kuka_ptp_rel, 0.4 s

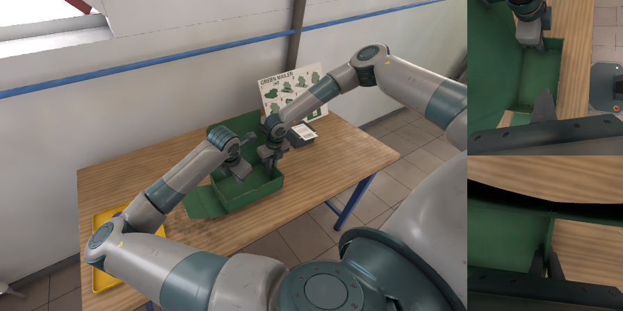R joints 92 19 -125 95 -92 56 -103, 588 -96 24, 0 0 -100, -1 -100 0, 10. L joints 59 36 -66 120 65 -87 0, 541 82 135, 16 -28 -95, -96 -25 -9, 0. Torso joints 765. Base. Camera 91 336 762, 64 -33 -70, -48 -88 -3

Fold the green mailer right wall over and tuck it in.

R: GRIP(8.9)
L: PTP_REL {A1 -8.71, A2 -5.04, A3 0.80, A4 9.77, A5 -20.08, A6 1.42, A7 21.94}
L: GRIP(0.3)
